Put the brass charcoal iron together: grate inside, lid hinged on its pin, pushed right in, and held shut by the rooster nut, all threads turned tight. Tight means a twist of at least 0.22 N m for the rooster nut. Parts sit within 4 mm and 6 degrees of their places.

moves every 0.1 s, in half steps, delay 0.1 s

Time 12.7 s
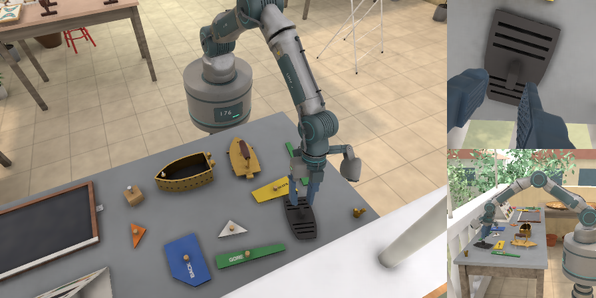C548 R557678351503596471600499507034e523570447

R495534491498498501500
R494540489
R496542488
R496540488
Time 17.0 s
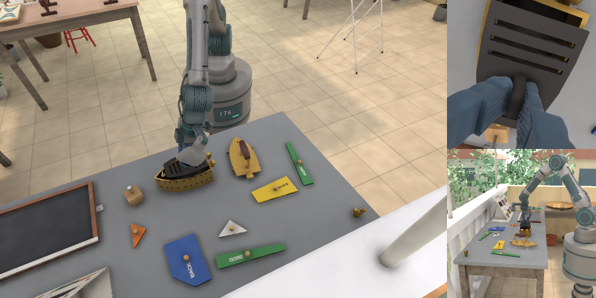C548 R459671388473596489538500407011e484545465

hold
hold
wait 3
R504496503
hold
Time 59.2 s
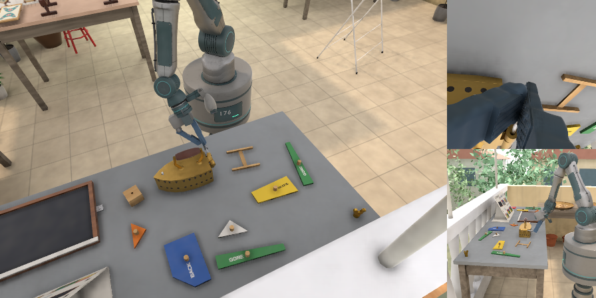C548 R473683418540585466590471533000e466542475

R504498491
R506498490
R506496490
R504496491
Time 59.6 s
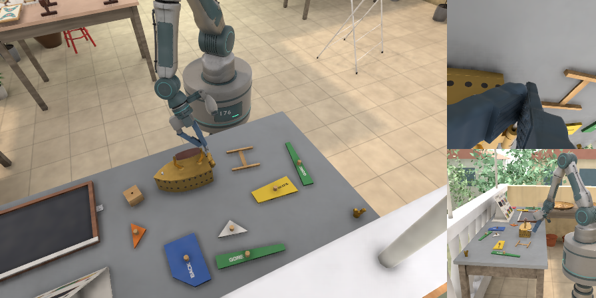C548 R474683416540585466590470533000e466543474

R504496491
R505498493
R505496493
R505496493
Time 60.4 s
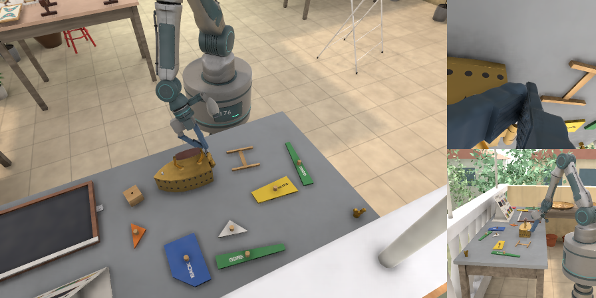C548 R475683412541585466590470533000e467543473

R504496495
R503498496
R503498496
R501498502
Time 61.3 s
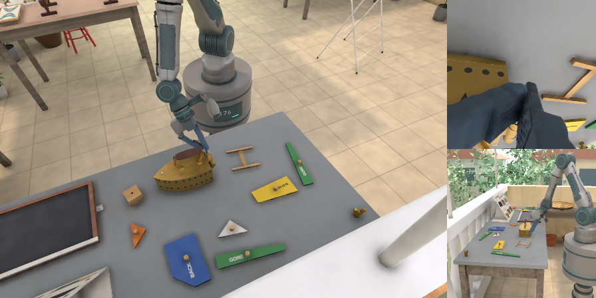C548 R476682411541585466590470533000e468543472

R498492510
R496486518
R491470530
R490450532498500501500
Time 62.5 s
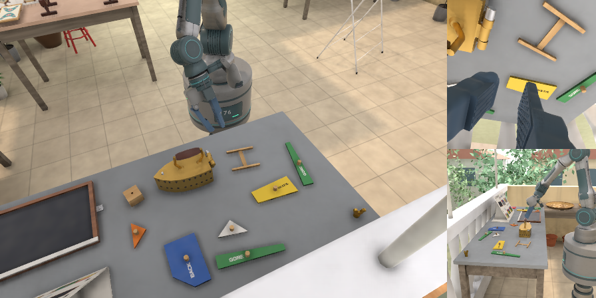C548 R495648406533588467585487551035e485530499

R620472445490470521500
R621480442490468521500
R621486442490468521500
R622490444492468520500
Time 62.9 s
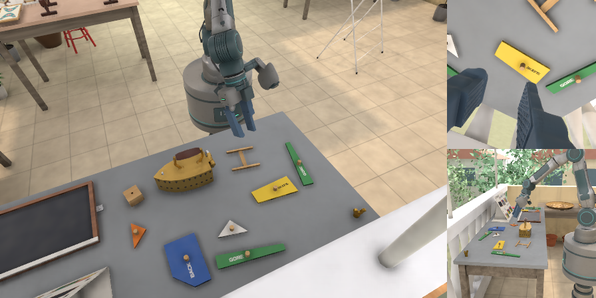C548 R519643394526591468573503568035e492531495

R622496444492468520500
R622500444495468521500
R622504444495468521500
R621508442495468521500
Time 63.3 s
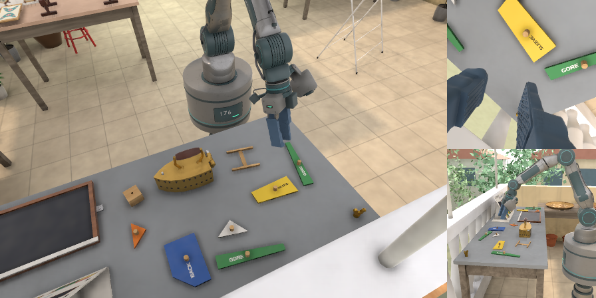C548 R543642382518594470555516582035e503536483

R619512443494466519500
R617518444497466520500
R616526445497468520500
R616536445497470520500
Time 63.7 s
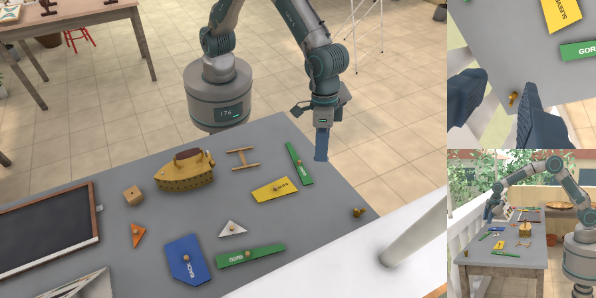C548 R568645370510595471531524592035e518547469

R610548447498470517500
R603560451498470517500
R588580457498474514500
R574594464499478512500
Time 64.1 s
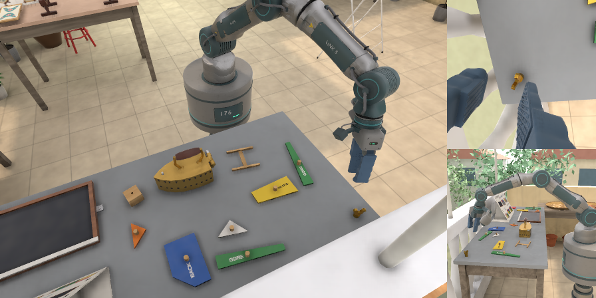C548 R590655358503596472508528596035e535568455

R548598475499486507500
R527592486497492504500
R509574495498496501500
R500556500
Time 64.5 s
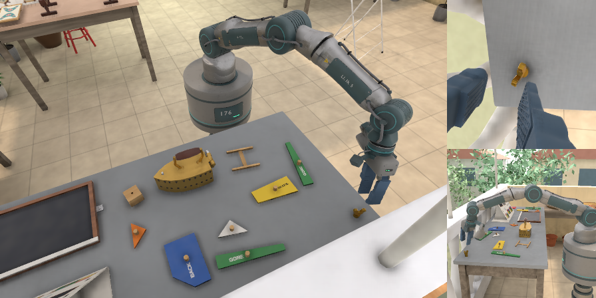C548 R600675354500596472498528596035e545589447

R496534500
R496516500
R496504502
hold
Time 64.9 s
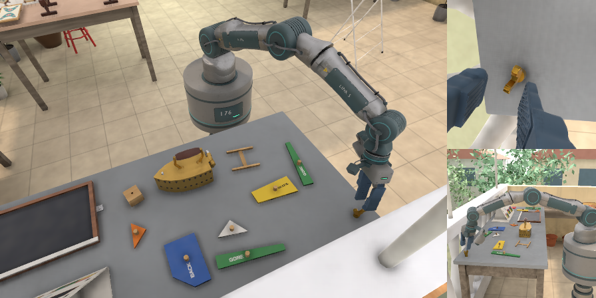C548 R600682353500596472497528596035e546594446

hold
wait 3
R494496501
hold
R494496501
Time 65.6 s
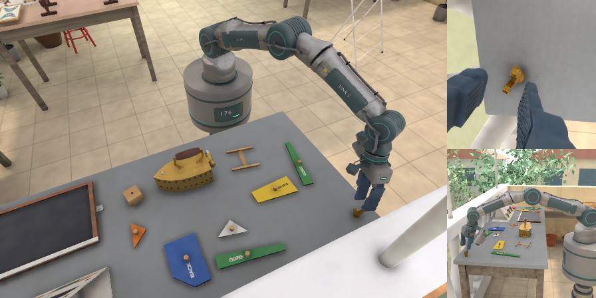C548 R600682353500596472498528596035e546594446

hold
hold
R499504503500506500500
R501514502500512500500
R502528499500516500500
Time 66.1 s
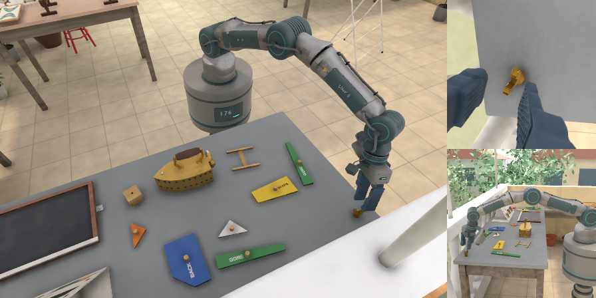C548 R600682353500596472499528596035e546594446

R501534493499514498500
R498538492499510498500
R497534490
R496524493
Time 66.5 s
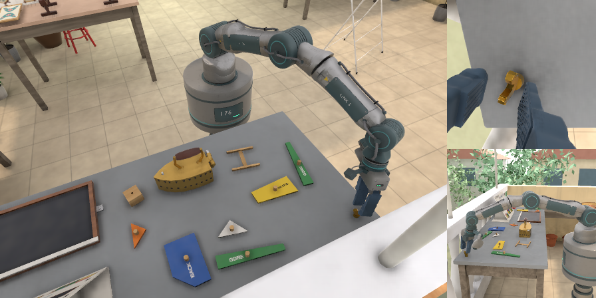C548 R600689352498596473508528596035e548601444

R496512497
R497502499
hold
hold
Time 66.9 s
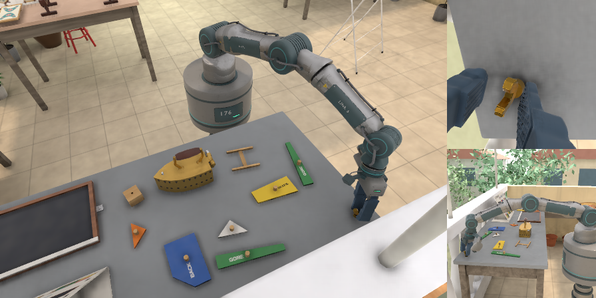C548 R600693351498596472509528596035e548605443

hold
R497496504500500500465
hold
hold
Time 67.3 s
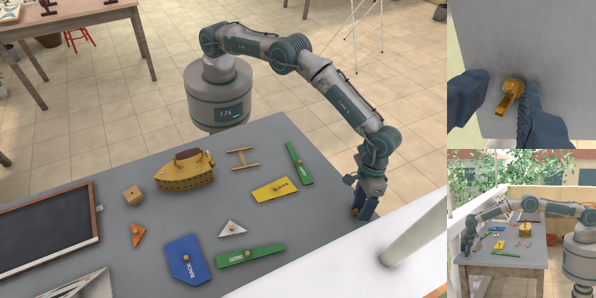C548 R600693351498596472509528596025e548605443

hold
hold
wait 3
R496488502
R496476502
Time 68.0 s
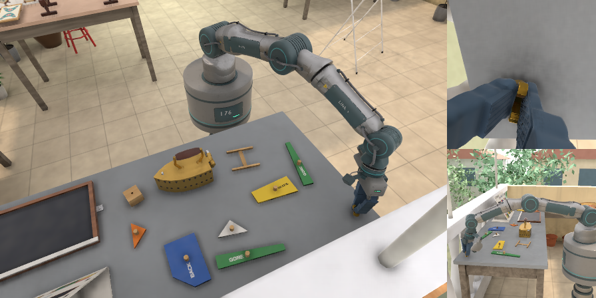C548 R600693351498596472509528596007e548605443

R496450502
R496426502
R495400503
R490384503
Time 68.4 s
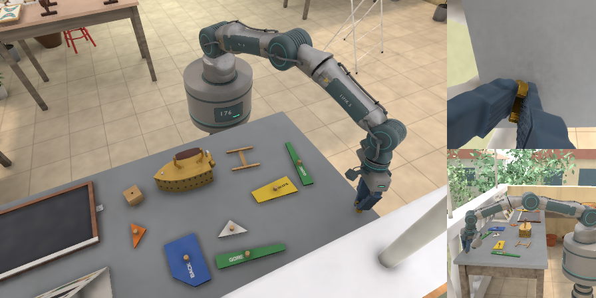C548 R600685351498596472508528596007e548600444

R479372507500498500500
R463368508503494501500
R443372512504492500500
R424384514504492500500
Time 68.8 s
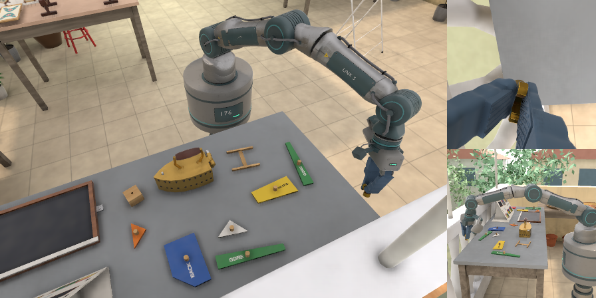C548 R597661351498596472507528596007e544587447

R405398520504490500500
R393412524507486501500
R380430524507486501500
R373444525507486501500
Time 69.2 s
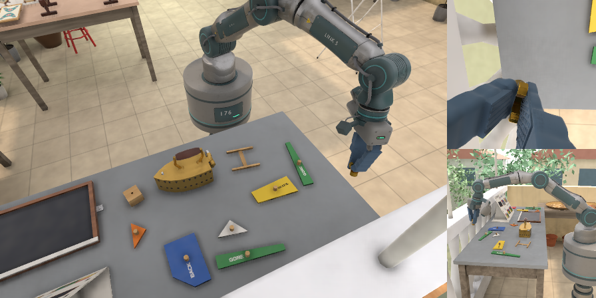C548 R579640355501597475499525597007e531567453

R369454525507484501500
R367462526508484503500
R364474525508484503500
R364480528508484503500
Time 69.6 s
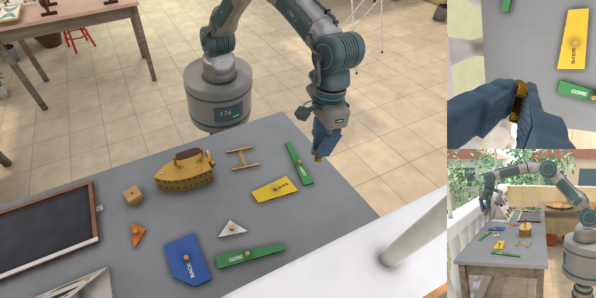C548 R553630360503598480488521597007e516553460

R362486529508482503500
R364490528508482503500
R363496526506484503500
R363500526506484503500
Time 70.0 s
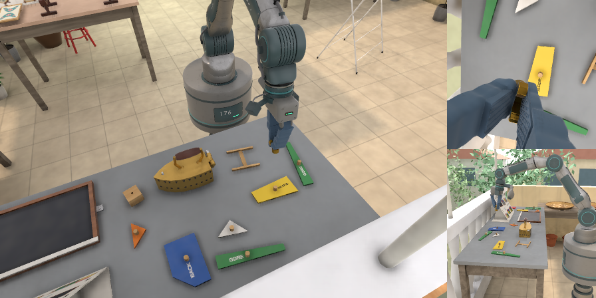C548 R525627366505599485476516596007e502545466

R364502528507484505500
R364504528507482505500
R364510528507482505500
R364514528506484503500
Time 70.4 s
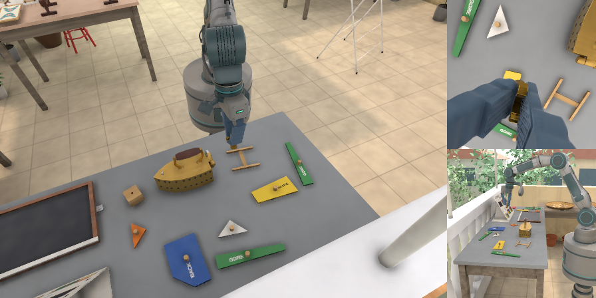C548 R497628371504599490464511593007e492542470

R365518527507484505500
R367524526507484505500
R370536527507484505500
R374546527505484504500
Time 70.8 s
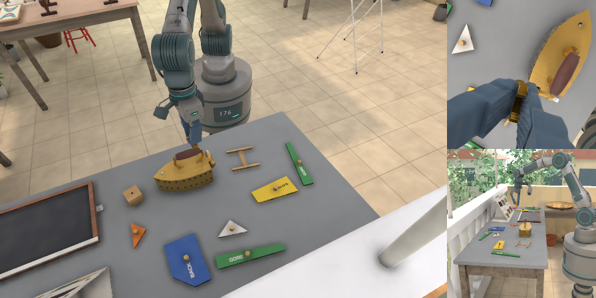C548 R470632377503600495453506588007e482542470

R384562524505486504500
R398574521503488505500
R425588516503490505500
R452588511502494504500
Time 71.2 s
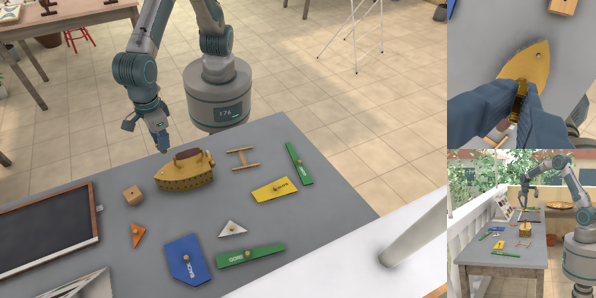C548 R446645382502600499444502583007e472546467

R479576507
R493556504
R500532504499498503500
R502516504
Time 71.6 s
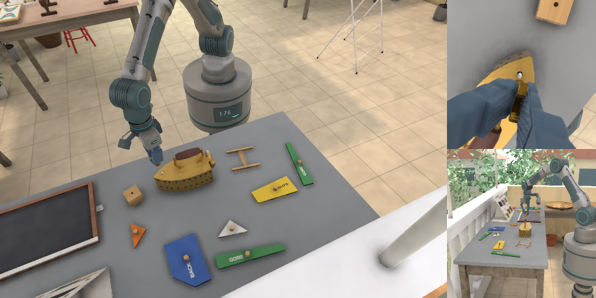C548 R439661383501600500442500581007e468551461

hold
hold
hold
hold
hold
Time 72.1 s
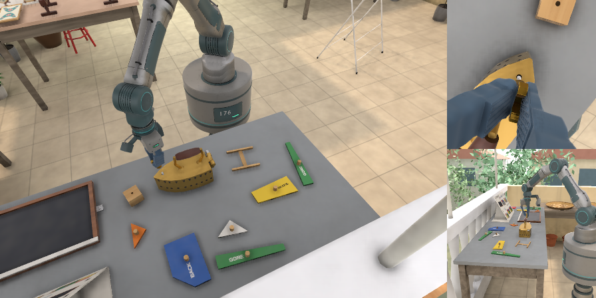C548 R439663383500600500441500581007e468552460

hold
R504498503
R506498503
hold
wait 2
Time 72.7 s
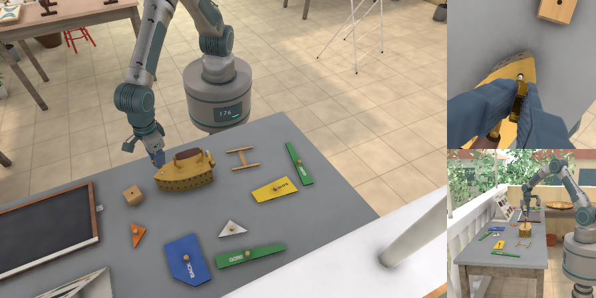C548 R440663383500600500441500581007e468551460

hold
R501502502
R500506504
R500508504
R500508504
R502508504
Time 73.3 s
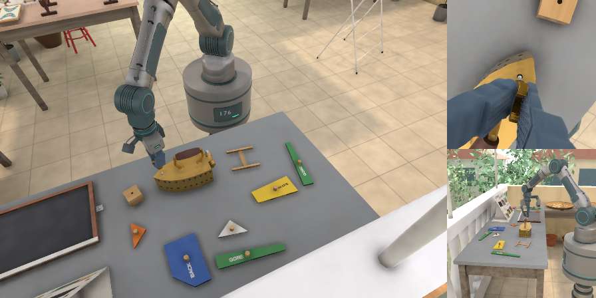C548 R439665383500600500441500581007e468552460

R502508504
R502508504
R500508504
R500508504
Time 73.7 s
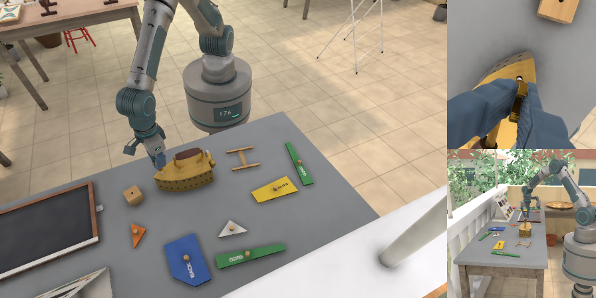C548 R439667383500600500441500581007e467553459

R502508504
R502508504
R501506502
R501506502
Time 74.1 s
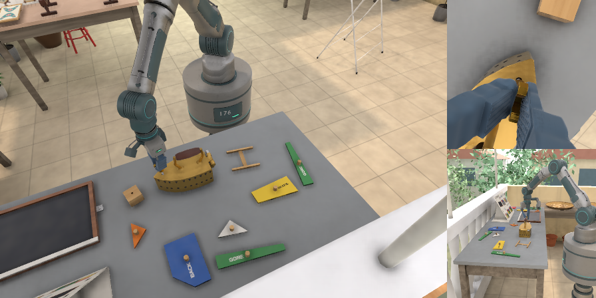C548 R439670384500600500441500581007e467553458

R501508502
R502510504
R502508504
R502506504
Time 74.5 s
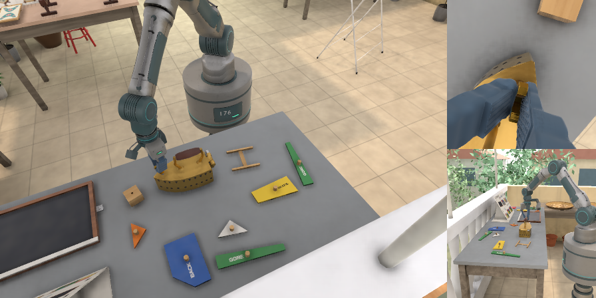C548 R439672384500600500441500581007e467554458

R501506502
R501506502
R501504502
R501496502
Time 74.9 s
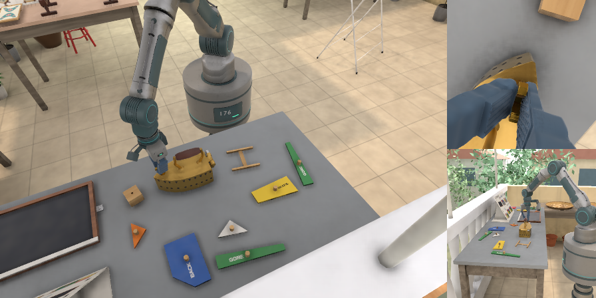C548 R440674384500600500441500581007e466555457

hold
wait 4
R499496503500502500500
R499496503500520500500
R501496502500546500500
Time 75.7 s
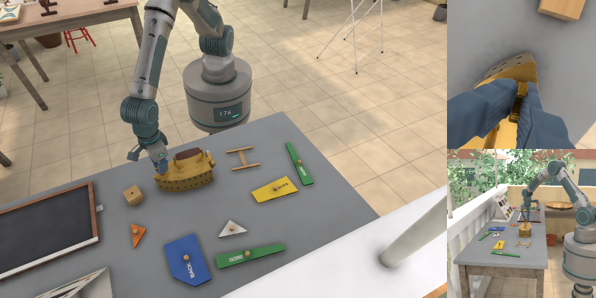C548 R440674384500600500442500581007e466555457

R501496502500574500500
R503496501500590500500
R503496501498600501500
R503496501498602501500
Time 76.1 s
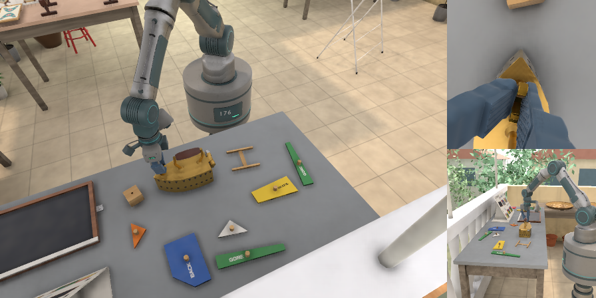C548 R440674384500600500491500600007e467555457

R503496501498602501500
R502496499500602500500
R502496499500602500500
R502496499501602502500
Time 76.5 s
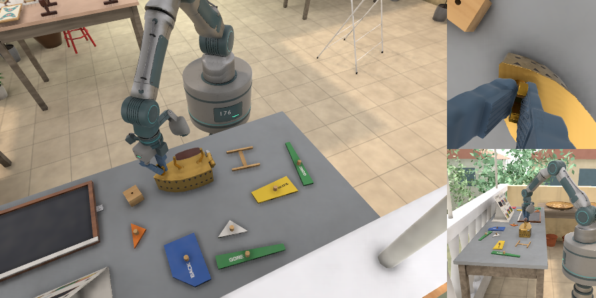C548 R441674383501600500559499581007e467555457

R501496497501600502500
R501496497501600502500
R499496498501602502500
R499496498499602503500
